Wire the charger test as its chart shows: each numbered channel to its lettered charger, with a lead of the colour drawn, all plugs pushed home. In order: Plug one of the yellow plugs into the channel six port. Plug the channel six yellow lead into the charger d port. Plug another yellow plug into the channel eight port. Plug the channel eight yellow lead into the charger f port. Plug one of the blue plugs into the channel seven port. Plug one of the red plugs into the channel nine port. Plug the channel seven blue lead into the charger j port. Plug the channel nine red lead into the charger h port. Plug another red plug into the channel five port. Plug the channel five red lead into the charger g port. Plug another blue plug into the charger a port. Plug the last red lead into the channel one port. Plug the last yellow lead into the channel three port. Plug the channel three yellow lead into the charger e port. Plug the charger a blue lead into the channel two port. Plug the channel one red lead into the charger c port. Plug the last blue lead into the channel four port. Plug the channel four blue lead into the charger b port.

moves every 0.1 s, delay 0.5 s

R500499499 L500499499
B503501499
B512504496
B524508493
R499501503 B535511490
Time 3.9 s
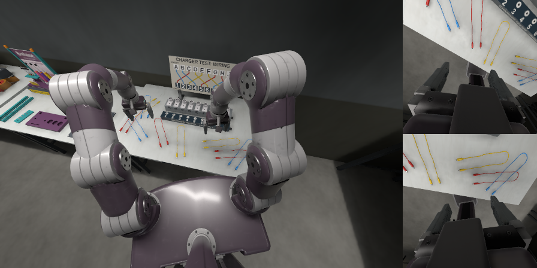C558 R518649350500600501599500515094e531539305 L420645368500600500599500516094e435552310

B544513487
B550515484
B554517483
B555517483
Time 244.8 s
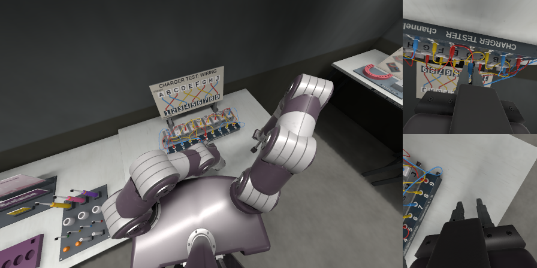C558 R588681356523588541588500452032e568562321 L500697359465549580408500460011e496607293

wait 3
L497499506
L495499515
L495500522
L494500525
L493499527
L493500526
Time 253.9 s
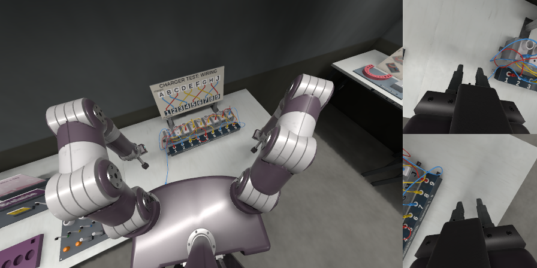C558 R589681356523588541588500452032e570562321 L408684333481591538588499547032e425563300

R489500495499496500500 L491499496501497500500
R472504489498488501500 L476497492501492501500
R455506484499481502500 L461496487502487501500
R442507481501475502500 L449495482503484502500
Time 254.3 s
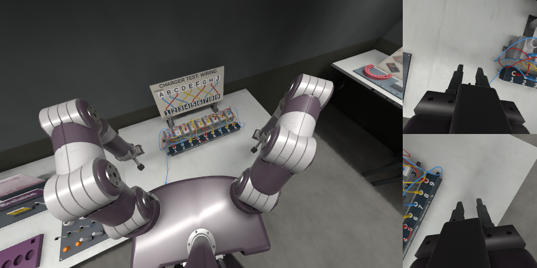C558 R589681356523588541588500452032e569562321 L407684333480591537588500547032e425563300

R436508478503470503500 L447494481502484502500
R435508478503467504500 L455495484502487502500
R438508478501466504500 L470496489501491502500
R442508478500465504500 L487497495
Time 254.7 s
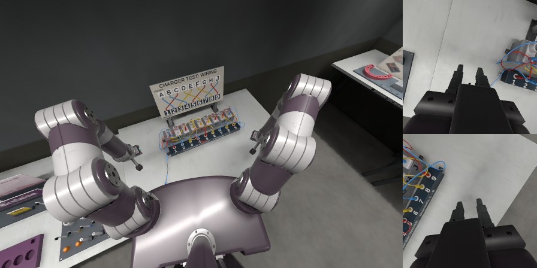C558 R580682353517589542593500463032e565562321 L399683331476590536584500554032e419563297

R446507479499464503500 L497498499
R450507480498464502500
R454507480498464501500
R457506480498464499500
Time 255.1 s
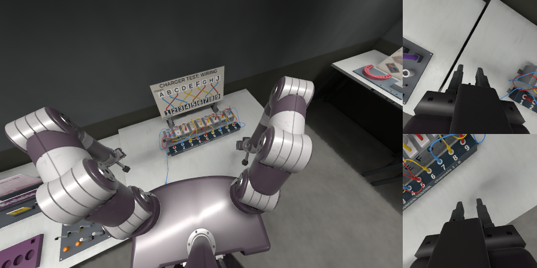C558 R553686345494588546600503508032e558567325 L380681324468588534571499571032e412563291

R460505480497464498500
R463505481497464497500
R465505482498464496500
R467505483499464495500
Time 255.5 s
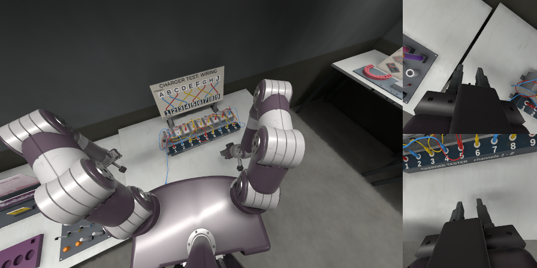C558 R529690336470589534581506558032e547571329 L377681323466588532569500572032e411563291

R467505483499464496500
R465506482499464499500
R463506482498464501500
R461505481497464504500
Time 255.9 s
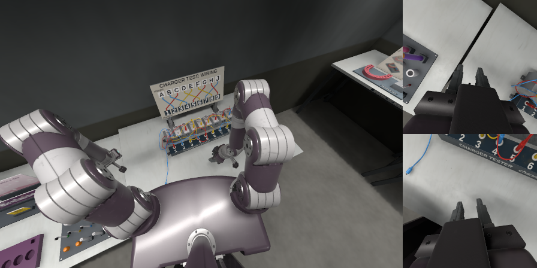C558 R512693328462592511540506591032e531571330 L377681323466588532569500572032e412563291

R459505481496464506500
R458505480496465506500
R458506479496465507500
R456506479495465507500
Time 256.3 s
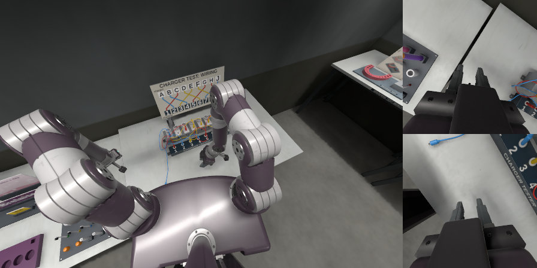C558 R496695320466594489487506599032e513573329 L378681323466588532569500572032e412563291

R454506479494466507500
R452507478494466508500
R451510478493467508500
R450516478493469508500
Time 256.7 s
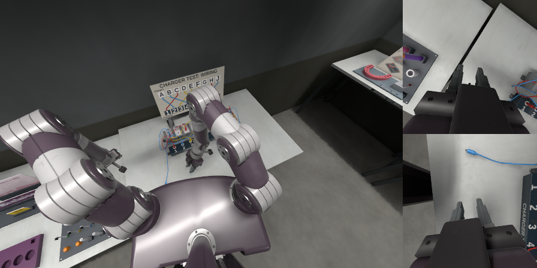C558 R478698312472590467437509577032e496578326 L378681323466588532569500572032e412563291

R461523483495477506500
R481527491497489504500
R495521497499497503500
R500510500
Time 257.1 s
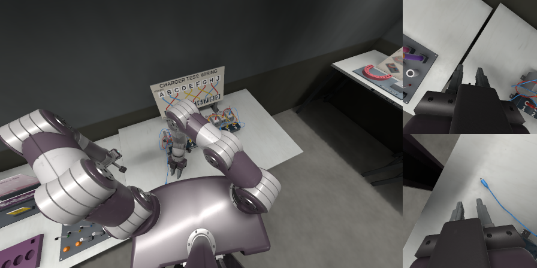C558 R457702302486584448406506533032e481590318 L378681323466588532569500572032e412563291

R501502500
hold
hold
hold
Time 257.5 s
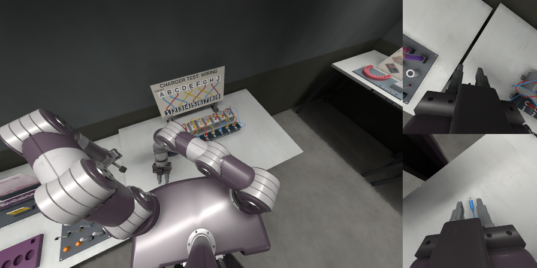C558 R444712297498580439400501505032e475607313 L378681323466588532569500572032e413563291

hold
R502499500 L503499500
hold
hold
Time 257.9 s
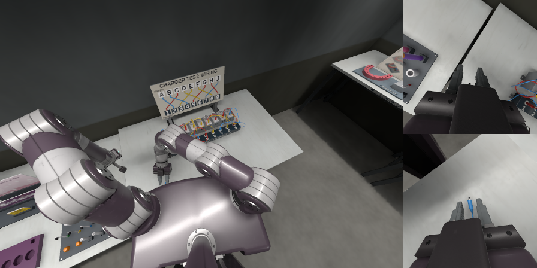C558 R443713297497580440400500505032e475608313 L378681323466588532569500572032e412563291

hold
R502507499500497500500
R503514499500495500500
R503516499500496500500
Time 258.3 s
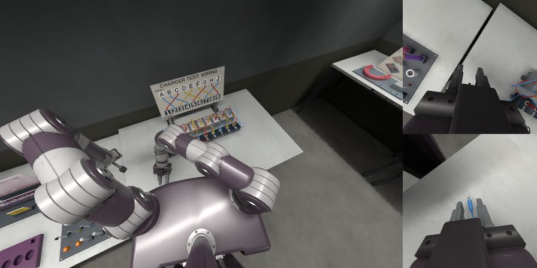C558 R444713297497580440400500506032e475607313 L378681324466588532569500572032e412563291

R502515499500498500500
R502510499
R501505500
R501502500
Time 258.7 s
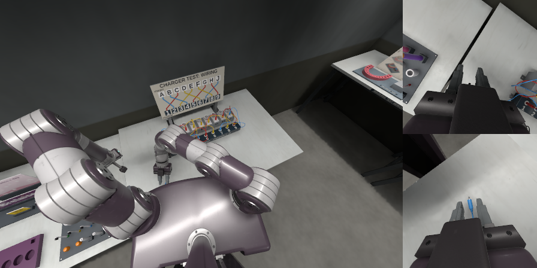C558 R444716297499580439400500503032e475611313 L378681324466588532569500572032e412563291

hold
hold
hold
R501499499500499500468
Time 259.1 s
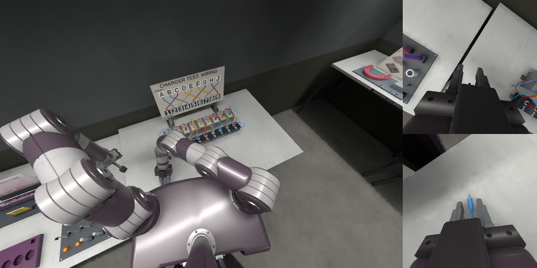C558 R444721297501579439400500500032e475617313 L378681323466588532569500572032e412563291

hold
hold
hold
hold
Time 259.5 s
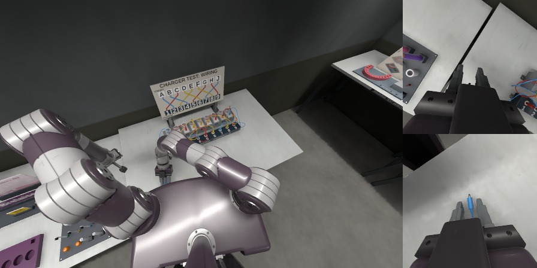C558 R444722297500580439400500500032e475617313 L378681323466588532569500572032e412563291

hold
R501482500502500501500
R501464503504500503500
R502454513510498506500
R503450523516497510500
R505452531520496512500
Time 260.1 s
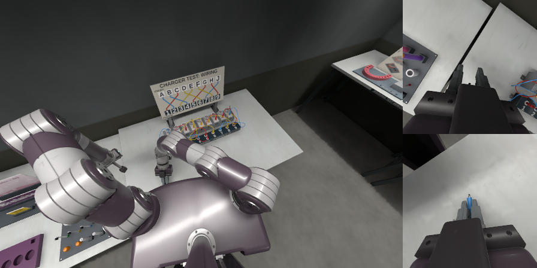C558 R444722297501579439400500499011e475617313 L378681323466588532569500572032e412563291

R507457536523495513500
R507465540524495512500
R507473543525496510500
R507481544525497509500
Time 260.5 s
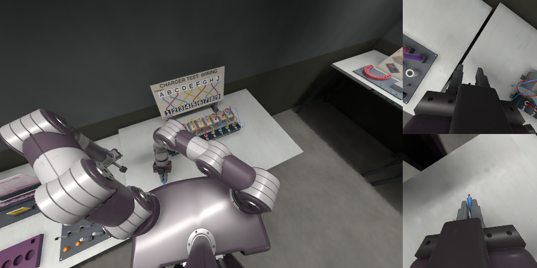C558 R445703303493588452401490497011e477592313 L378681323466588532569500572032e413563291

R508486544525497508500
R509491541523498505500
R510496536520499503500
R509498533518498503500
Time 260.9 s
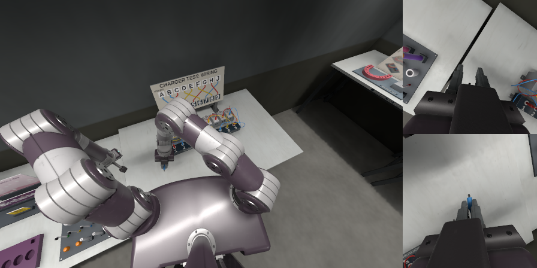C558 R447688321478596485404475484011e485571311 L378681324466588532569500572032e412563291

R509498536520498503500
R510498543523499502500
R511499546525499502500
R511501546524500501500
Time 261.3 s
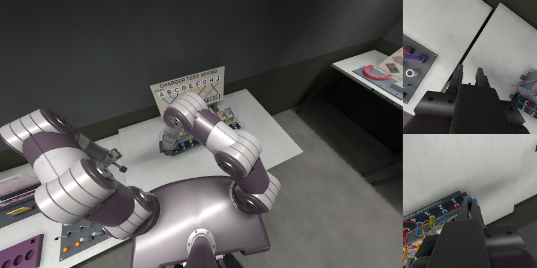C558 R450684339469594516408474472011e494569309 L378681323466588532569500572032e412563291

R512502545523501500500
R512509548524501499500
R510516547523502499500
R506521531515501500500e489531518
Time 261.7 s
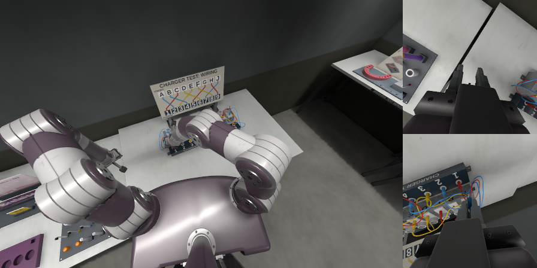C558 R454684357465583543409482462011e506583303 L378681324466588533569500572032e412563291

R502522513508500500500e487518516
R500514502
hold
hold
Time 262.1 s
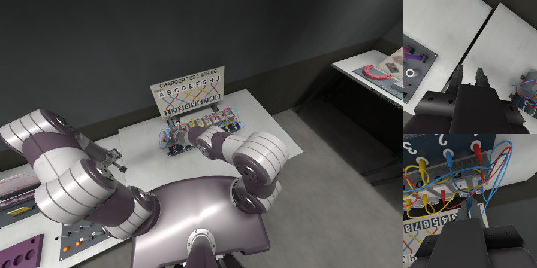C558 R458689378468565569408497460011e509601304 L378681324466588533569500572032e412563291

hold
hold
R502503500
R503507500
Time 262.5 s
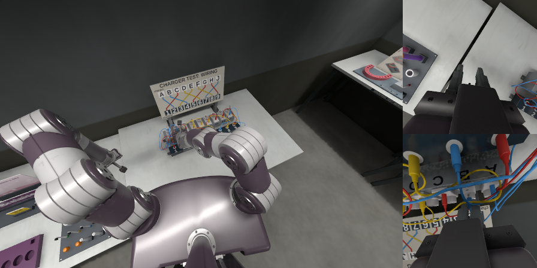C558 R459695382468560573408500460011e506606308 L378681323466588533569500572032e412563291

R503507499
R502505498
R502506498
R502509498
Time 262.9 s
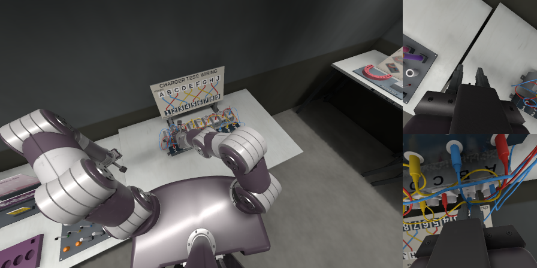C558 R459696382468560573408500460011e506606308 L378681323466588532569500572032e412563291

R502511498
R503513497
R504514497
R503511498
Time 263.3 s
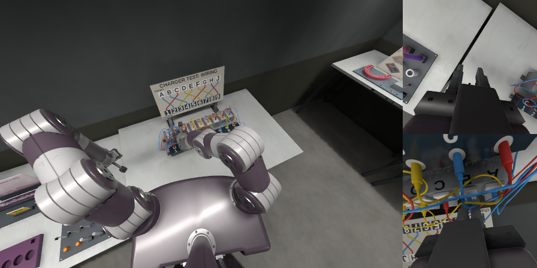C558 R459699382468560574408500460011e506609309 L378681323466588533569500572032e412563291

R504512497
hold
hold
hold
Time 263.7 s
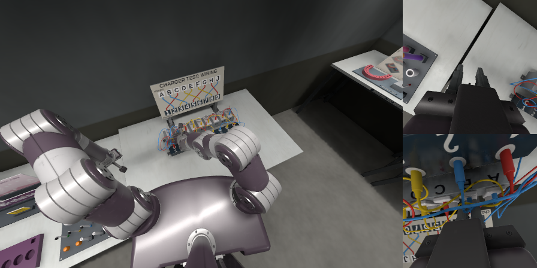C558 R459701382467558575408499460011e506612309 L378681324466588533569500572032e412563292

R502505498
R502501499
R501500500
R501500500499500499517
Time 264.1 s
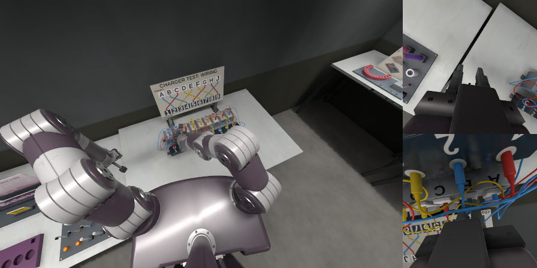C558 R459701382467557575408499460011e506612309 L378681324466588533569500572032e412563292

hold
hold
hold
R502497497
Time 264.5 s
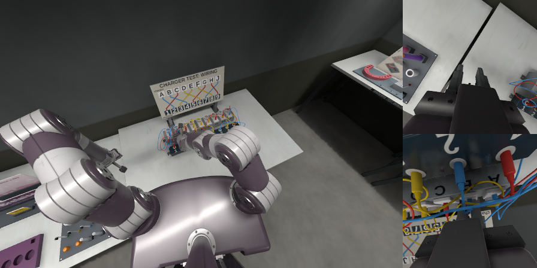C558 R459701382468560573408500460011e506611309 L378681324466588532569500572032e412563291

R508485487499501501500
R516474478496503502500
R534475475491511505500
R552482476487520508528
